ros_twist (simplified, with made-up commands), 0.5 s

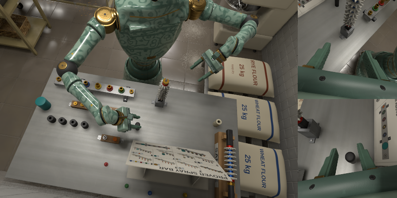R 582 -198 120, 10 70 -71, 99 -15 -1, 41. L 437 147 235, 11 -70 -70, -99 -15 -1, 70. Base. Camera 850 -275 1029, -38 17 -91, 27 96 6

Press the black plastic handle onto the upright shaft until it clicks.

right_twist: {linear: {x: -0.003, y: -0.004, z: -0.048}, angular: {x: 0.00, y: 0.00, z: 0.00}}
right_gripper: {position: 0.041}
left_twist: {linear: {x: 0.000, y: 0.000, z: 0.000}, angular: {x: 0.00, y: 0.00, z: 0.00}}
left_gripper: {position: 0.070}
cmd_vel: {linear: {x: 0.000, y: 0.000}, angular: {z: 0.000}}
